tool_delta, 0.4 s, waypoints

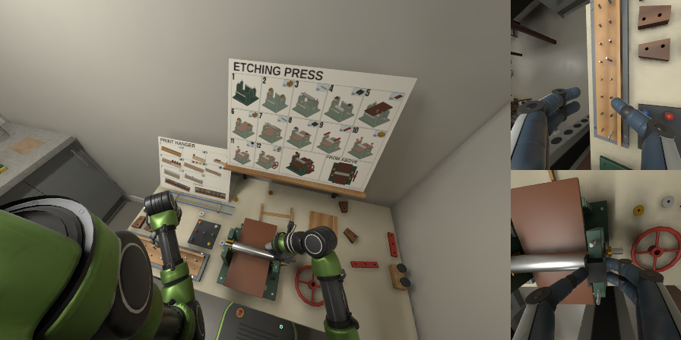R 86 734 208, -10 99 3, 96 10 -26, 23, tips 0 -19 144, 12 20 147, -12 20 147. L -368 759 278, -39 84 -38, 33 51 79, 43, tips 0 31 145, 12 -30 146, -12 -30 146. Base. Camera 1776, 0 77 64, 100 0 0

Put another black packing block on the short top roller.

R501500505500500500485t500528486i500471487m500470486 L500500500500500500501t500500500i500500500m500500500 B500500500
